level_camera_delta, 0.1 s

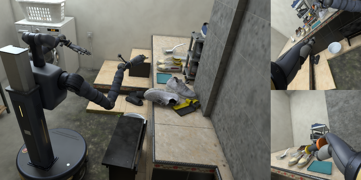R 96 672 1600, 50 31 81, 70 -70 -17, 11, tips 15 33 124, 23 64 126, 6 54 124, -10 43 56, -22 41 51. L -470 747 1717, 20 98 0, -98 20 -2, 30, tips 56 -104 74, 27 -144 97, 4 -153 102, -18 -145 97, -40 -123 85. Base. Camera 1564, 3 53 85, 100 -6 0

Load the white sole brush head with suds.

R500500500500500500489t506532486i496469486m501500500r500499500l500500500 L500500500500500500501t500500500i500500500m500499500r500500500l500500500 B495500515
